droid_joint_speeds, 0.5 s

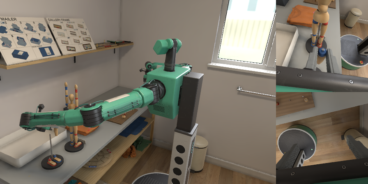R joints 21 86 -19 123 -92 94 -146, 420 -456 279, 0 0 -100, 0 -100 0, 110. L joints 78 74 -92 60 149 -92 -107, 556 563 261, 4 -83 -56, -100 -5 0, 20. Torso joints 701. Base. Camera -406 1335 927, 43 -83 -34, -88 -48 6

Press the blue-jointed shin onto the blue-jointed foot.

[0.00, 0.00, 0.00, 0.00, 0.00, 0.00, 0.00, 0.00, -0.08, -0.16, 0.01, -0.28, -0.02, -0.12, -0.16, 1.00, 0.000, 0.000, 0.000, 0.000]
